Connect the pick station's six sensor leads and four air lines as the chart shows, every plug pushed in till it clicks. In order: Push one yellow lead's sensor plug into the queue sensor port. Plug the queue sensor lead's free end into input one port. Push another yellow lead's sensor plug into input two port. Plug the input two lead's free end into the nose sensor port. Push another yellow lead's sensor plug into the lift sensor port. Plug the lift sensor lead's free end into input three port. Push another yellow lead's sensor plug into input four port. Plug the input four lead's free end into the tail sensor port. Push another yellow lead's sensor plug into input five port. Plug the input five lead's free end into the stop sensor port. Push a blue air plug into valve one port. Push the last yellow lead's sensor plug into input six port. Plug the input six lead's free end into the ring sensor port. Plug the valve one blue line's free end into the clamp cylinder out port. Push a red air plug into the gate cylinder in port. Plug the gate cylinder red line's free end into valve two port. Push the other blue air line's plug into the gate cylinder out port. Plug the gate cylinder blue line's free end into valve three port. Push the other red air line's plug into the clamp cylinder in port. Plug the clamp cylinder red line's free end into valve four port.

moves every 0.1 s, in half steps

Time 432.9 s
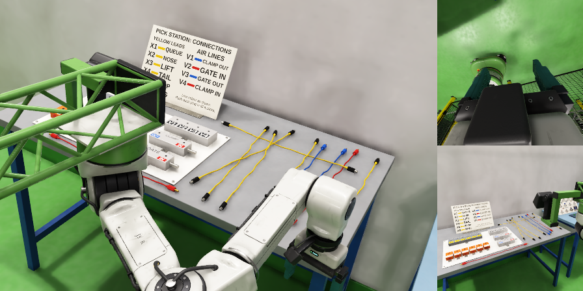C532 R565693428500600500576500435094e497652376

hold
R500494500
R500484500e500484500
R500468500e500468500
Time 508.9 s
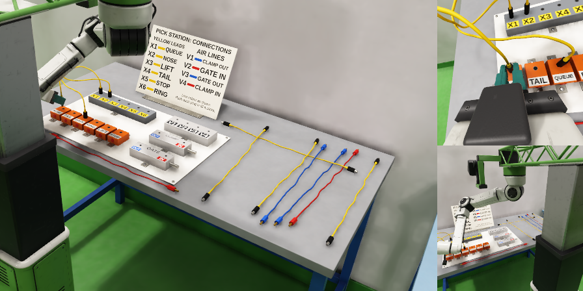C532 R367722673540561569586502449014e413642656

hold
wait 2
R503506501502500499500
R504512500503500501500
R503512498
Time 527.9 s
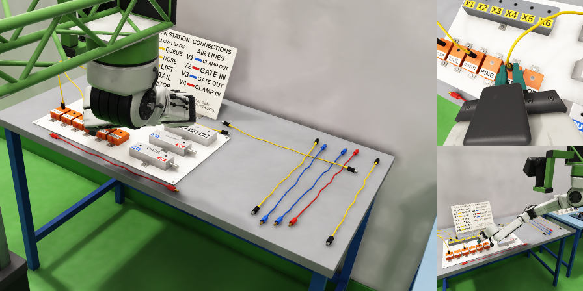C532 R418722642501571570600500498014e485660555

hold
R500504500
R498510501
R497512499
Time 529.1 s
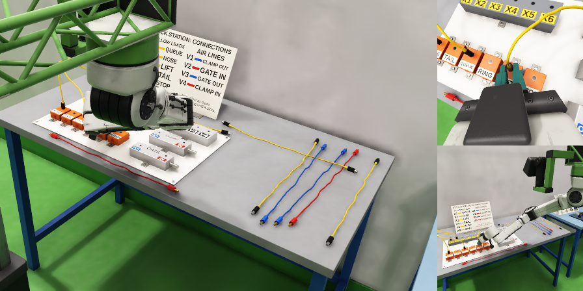C532 R417726642501570571600500498014e484663554

R499510498
R499516498
R499522498
R499526498
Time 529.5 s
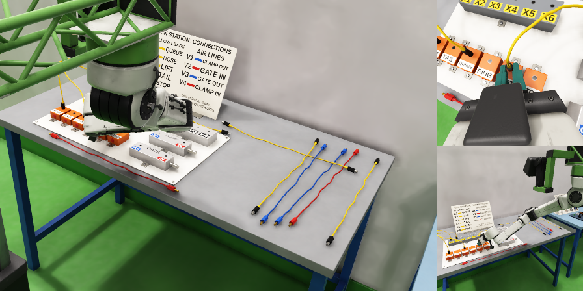C532 R417727642501570571600500498014e483664553

R501524497
R501516497
R501510497
R501502497
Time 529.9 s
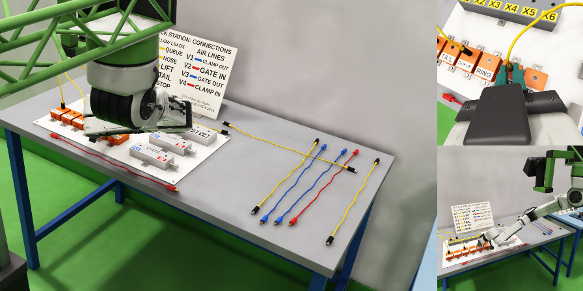C532 R417728643501570572600500499014e483664553

R501500497e503490505
R499496498
hold
R499496498500500500500
hold
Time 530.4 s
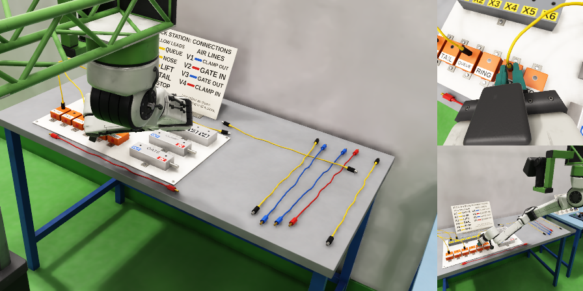C532 R417728643501571571600500499014e483663554

hold
R501496497500500500511
hold
hold
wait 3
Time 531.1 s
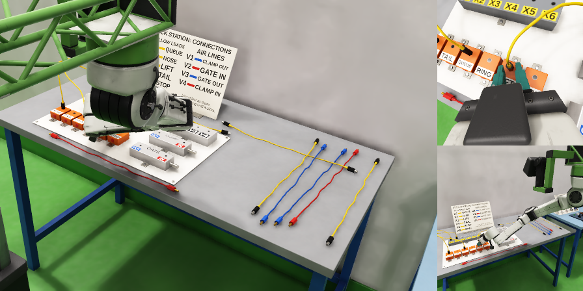C532 R417727642501571571600500499025e484663553

hold
hold
R500496496
R499490491
R501478481
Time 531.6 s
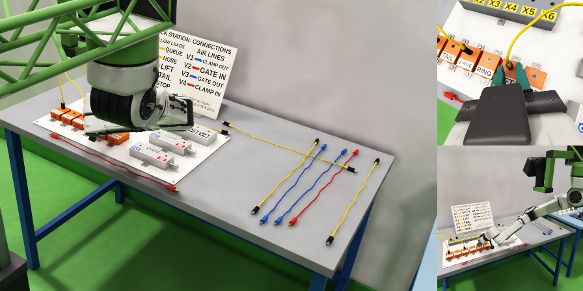C532 R417727641501571571600500499025e484663553

R503466470498498501500
R515450461496498500500e545478497
R529436458490496499500e557464499
R545426458486494499500e571452495
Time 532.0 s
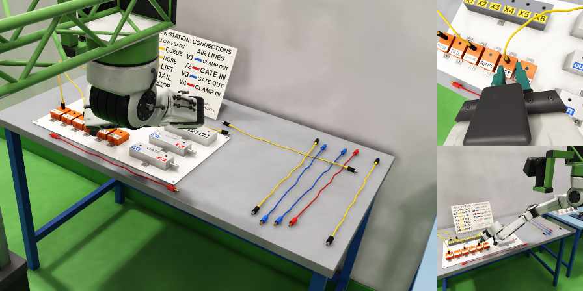C532 R420716634500573568600500500025e493659553

R560420460481492499500e579440493
R575414466476492498500e583424491
R582410470471490498500e581412488
R586410473471488498500e578406482
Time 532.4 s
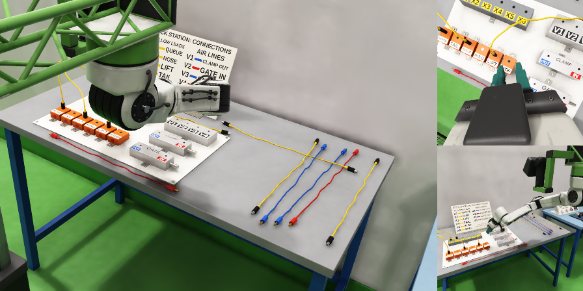C532 R435699626496583556600500507025e511644550

R588410472470488497500
R586414473470490497500
R581416476473490497500
R567430479477490497500e535426480
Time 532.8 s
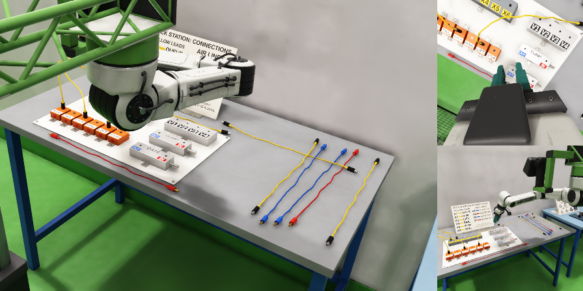C532 R453681621494592538599500515025e524626545

R553444483482492497500
R537462488487496498500
R524476493490498499500
R510488497
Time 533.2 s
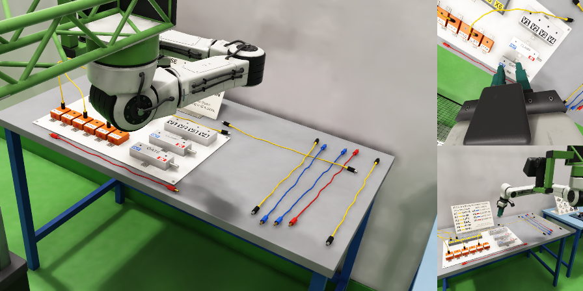C532 R462672618494596529598500519025e528617542

hold
hold
hold
hold
B504500500
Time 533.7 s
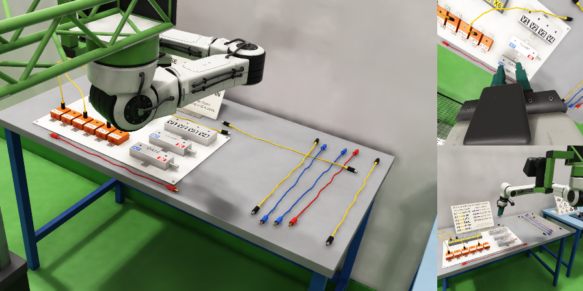C532 R462671618495596528598500519025e527617542

B509501500
B513502500
B516502500
B520503500
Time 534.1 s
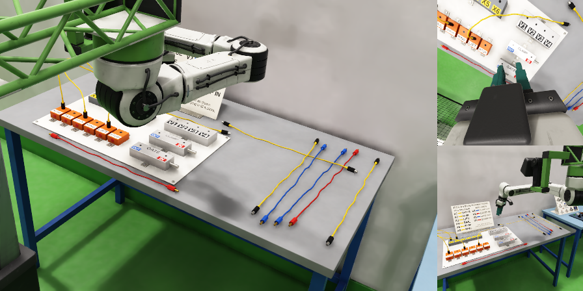C532 R464671624495596528598500519025e530617547

B525504500
B528504499
B531504499
B533505500
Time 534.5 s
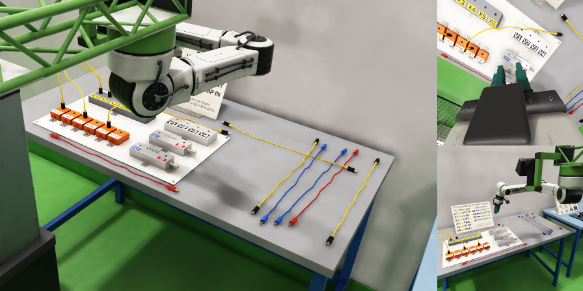C532 R470671636495596528598500519025e534617558

B535505500
B536505500
B537505500
B537505499
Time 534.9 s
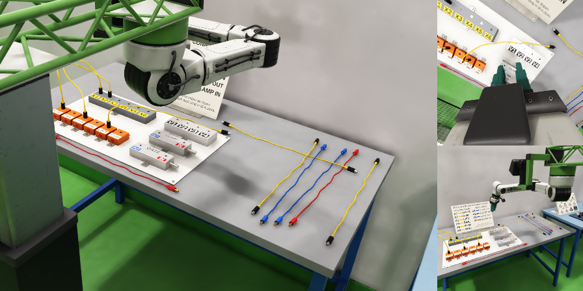C532 R476671651495596528598500519025e540617573

B536505499
B536505500
B534505500
B532505499
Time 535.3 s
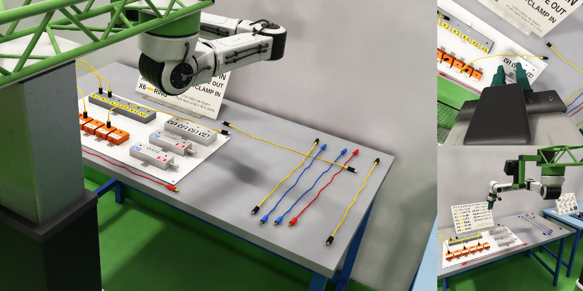C532 R482672665495596528598500519025e547617588

B530504499
B527504500
B523504500
B519503500
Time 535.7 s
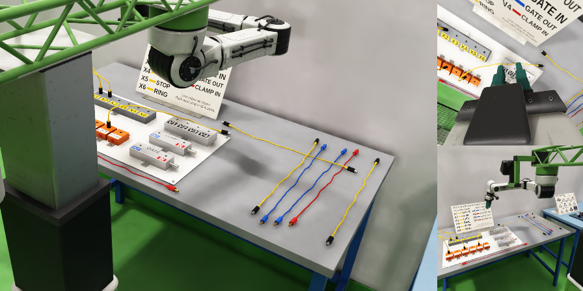C532 R486671676495596528598500519025e551617599

B515502500
B511501500
B507501500
hold
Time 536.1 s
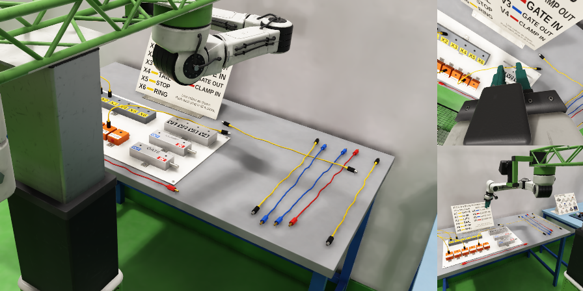C532 R488671679495596528598500519025e553617603

hold
hold
hold
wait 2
R500504500
